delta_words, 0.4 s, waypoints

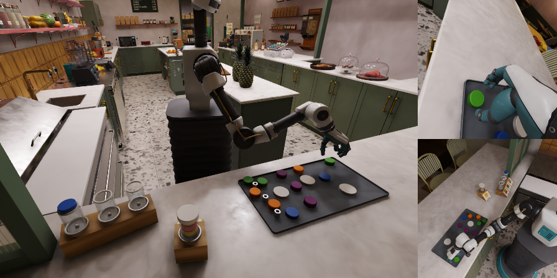R 533 518 784, 0 100 0, 99 0 -11, 55, tips 15 12 124, 24 81 126, 6 82 125, -10 40 66, -21 39 60. Base. Camera 580, -1 48 88, 100 2 0

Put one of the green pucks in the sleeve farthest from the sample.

R right 2 down 40 away 3 tipaway 0 close 1t500500500i500500500m500500500r500500500l500500499 B500500500
